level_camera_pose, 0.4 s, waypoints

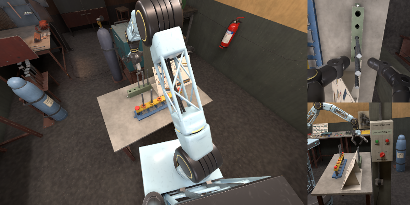R -144 634 788, -3 100 4, -48 -5 88, 34, tips 0 -30 176, 30 122 159, 0 28 178, -30 125 157. Camera 929, 0 82 58, 100 0 0
R464659447497600504452495588034t500500500i500500500m500500500r500500500

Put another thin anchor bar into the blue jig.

R464659447497600505452494588034i500504496
